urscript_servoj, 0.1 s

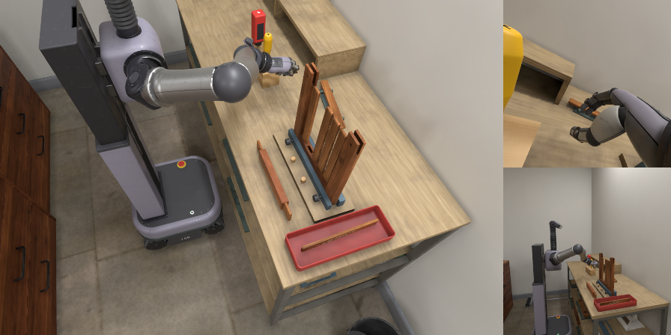R joints 125 41 48 128 34 61 -46, 522 -54 112, 39 29 -87, 90 -32 30, 32, tips 13 17 104, 20 62 105, 6 62 105, -8 34 55. Torso joints 700. Base. Camera 144 -880 877, 16 52 -84, 96 -29 1
servoj([2.1822, 0.7182, 0.8397, 2.2297, 0.5894, 1.0625, -0.8052])
rq_move(153)
set_thumb([0.013, 0.017, 0.104])
set_index([0.020, 0.062, 0.105])
set_middle([0.006, 0.062, 0.105])
set_ring([-0.008, 0.034, 0.055])
set_torso([0.700])
set_base([0.000, 0.000, 0.0000])

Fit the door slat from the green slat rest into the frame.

servoj([2.2226, 0.6692, 0.6747, 1.9527, 0.7124, 0.6302, -1.2105])
rq_move(121)
set_thumb([0.013, 0.012, 0.104])
set_index([0.020, 0.067, 0.105])
set_middle([0.006, 0.067, 0.105])
set_ring([-0.008, 0.034, 0.056])
set_base([0.000, 0.000, -0.0001])
